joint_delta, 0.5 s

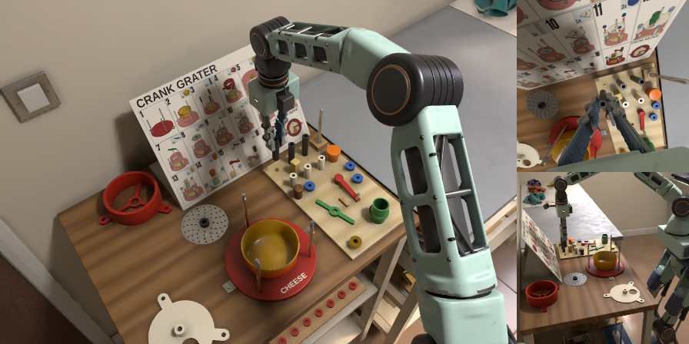R joints 31 50 29 67 -24 68 -2, 628 -163 139, 0 0 -100, 1 -100 0, 17. Torso joints 396. Base. Camera 48 268 889, 54 -35 -77, -59 -81 -5

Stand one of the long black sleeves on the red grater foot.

R494359545650532500580494 B500500500
